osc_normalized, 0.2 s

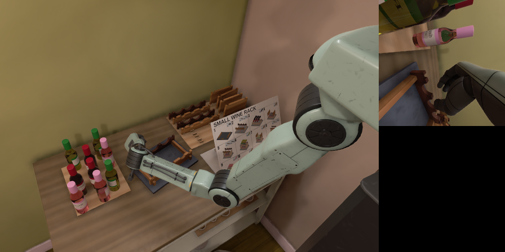R 626 247 102, 32 -62 -72, 91 42 5, 31, tips 19 31 148, 31 82 150, 8 82 150, -13 49 76. Base. Camera -141 429 1012, 63 -34 -70, -42 -91 6

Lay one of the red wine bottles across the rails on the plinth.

[-0.051, 0.149, 0.167, 0.080, 0.122, 0.157, 0.34, 0.000, 0.000, 0.000, 0.000, 0.000, 0.000, 0.000, 0.000, 0.000, 0.000, -0.001, 0.007, 0.000, 0.000, 0.000]
